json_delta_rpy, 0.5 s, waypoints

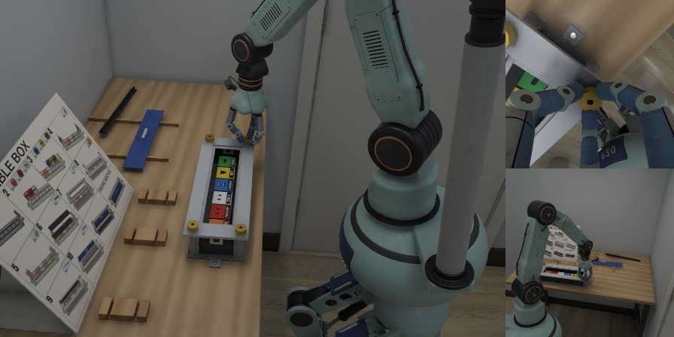R 292 -219 895, -1 0 -100, -99 -16 1, 17, tips 0 -15 145, 13 8 146, -17 9 145. Base. Camera 281 896 1620, -1 -80 -59, -100 -3 6

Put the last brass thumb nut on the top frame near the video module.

{"arm": {"position": {"x": -0.1, "y": -0.2, "z": -0.4}, "rotation": {"roll": -0.2, "pitch": -0.2, "yaw": -36.3}, "grip": 0.02, "thumb": {"thumb_x": 0.0, "thumb_y": 13.4, "thumb_z": -6.9}, "index": {"index_x": -20.2, "index_y": -7.8, "index_z": -11.8}, "middle": {"middle_x": 18.8, "middle_y": -11.5, "middle_z": -11.7}}, "base": {"forward": -0.2, "left": 0.3, "turn_left": 0.0}}
